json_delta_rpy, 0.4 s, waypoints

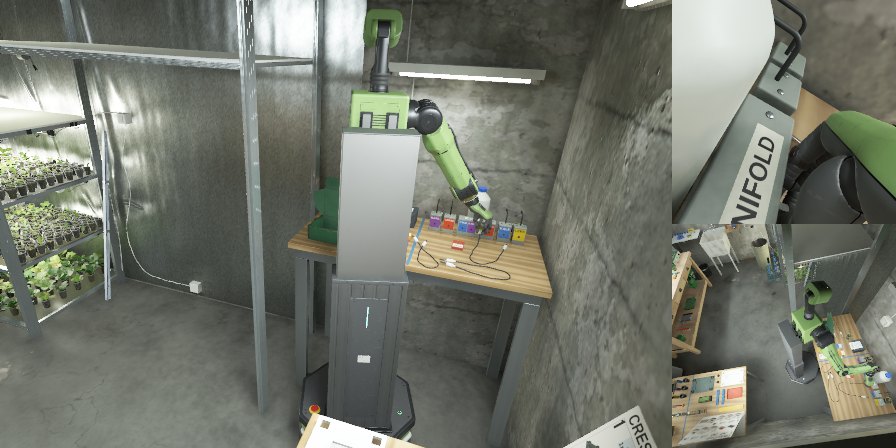R 366 -549 929, 1 1 -100, -45 -89 -2, 7, tips 14 36 124, 24 58 126, 7 58 126, -10 43 55. Base. Camera -1355 129 1688, 92 0 -40, 1 -100 4

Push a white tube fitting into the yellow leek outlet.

{"arm": {"position": {"x": 4.0, "y": -1.5, "z": 0.4}, "rotation": {"roll": -0.7, "pitch": -1.0, "yaw": 0.7}, "grip": 0.00, "thumb": {"thumb_x": 8.3, "thumb_y": 44.9, "thumb_z": -27.0}, "index": {"index_x": -5.2, "index_y": -25.3, "index_z": -12.0}, "middle": {"middle_x": -2.8, "middle_y": -25.3, "middle_z": -15.0}, "ring": {"ring_x": 0.0, "ring_y": -0.4, "ring_z": 0.4}}, "base": {"forward": 0.2, "left": 0.0, "turn_left": 0.1}}
